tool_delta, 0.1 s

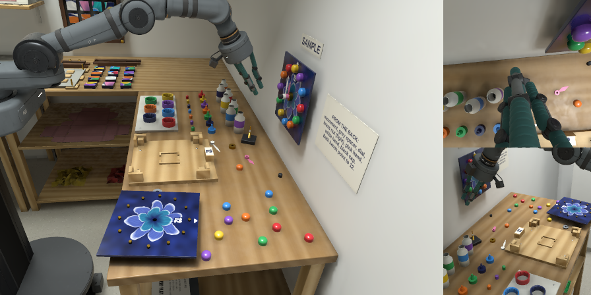R 145 380 1037, 50 85 16, 67 -26 -70, 25. Camera 591, 3 52 85, 100 -6 0

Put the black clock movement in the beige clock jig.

R494496512
